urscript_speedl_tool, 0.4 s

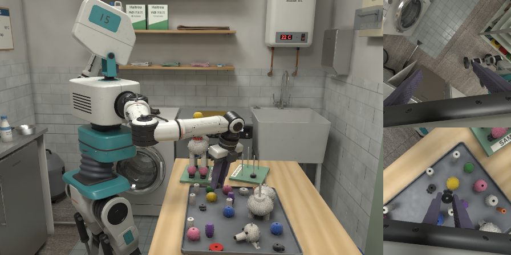R 98 522 1159, -17 96 20, 78 0 63, 27. L -485 183 2041, 0 100 0, 68 0 -73, 128. Base. Camera 621, 0 25 97, 100 -1 0

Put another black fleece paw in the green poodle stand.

speedl(in_tool([0.085, 0.270, -0.004, -0.26, 0.06, 0.85]), a=5) # right
rq_move(221) # right
speedl(in_tool([0.000, 0.000, 0.000, 0.00, 0.00, 0.00]), a=5) # left
rq_move(0) # left
set_base([0.000, 0.000, 0.000])
